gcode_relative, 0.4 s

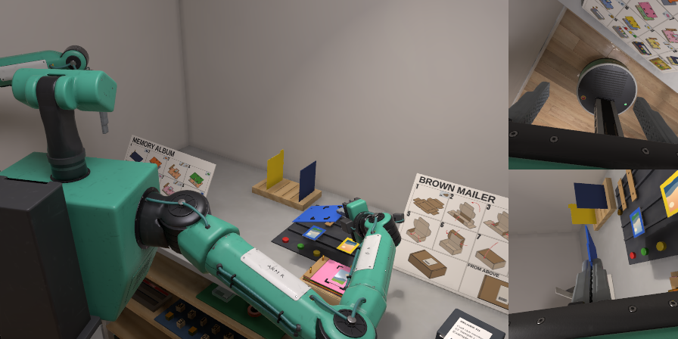R 416 -576 215, 82 48 -31, -15 -34 -93, 1. L 454 211 394, 0 0 -100, 0 -100 0, 110. Base. Camera -703 -574 893, 87 20 -44, 22 -98 0

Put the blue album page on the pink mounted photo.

T1 G91 G1 X-77.6 Y-36.7 Z-38.1 A4.6 B-1.9 C-0.2 S0.3
